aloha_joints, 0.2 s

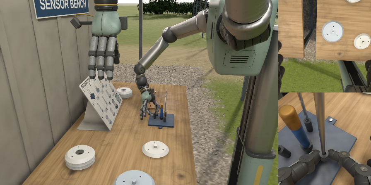R joints 67 46 -117 73 -50 44 77, 373 -247 41, -44 61 -67, 78 62 5, 7, tips 0 -14 144, 23 77 145, 0 11 146, -23 78 145. L joints 156 51 -140 113 -84 36 -134, 447 352 496, 0 0 -100, 0 -100 0, 126, tips 0 76 145, 23 -74 147, 0 -74 147, -23 -74 147. Torso joints 939. Base. Camera 263 936 660, 16 -91 -38, -99 -17 0
[2.726, 0.891, -2.440, 1.967, -1.462, 0.631, -2.335, 1.00, 0.000, 0.076, 0.145, 0.023, -0.074, 0.147, 0.000, -0.074, 0.147, -0.023, -0.074, 0.147, 1.170, 0.807, -2.047, 1.275, -0.876, 0.773, 1.349, 0.06, 0.000, -0.014, 0.144, 0.023, 0.077, 0.145, 0.000, 0.011, 0.146, -0.023, 0.078, 0.145, 0.939, 0.000, 0.000, 0.000]

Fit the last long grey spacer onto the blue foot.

[2.724, 0.889, -2.440, 1.965, -1.462, 0.632, -2.336, 1.00, 0.000, 0.076, 0.145, 0.023, -0.074, 0.147, 0.000, -0.074, 0.147, -0.023, -0.074, 0.147, 1.174, 0.811, -2.044, 1.282, -0.878, 0.769, 1.353, 0.00, 0.000, -0.008, 0.142, 0.023, 0.077, 0.145, 0.000, 0.002, 0.143, -0.023, 0.077, 0.145, 0.939, 0.000, 0.000, 0.000]
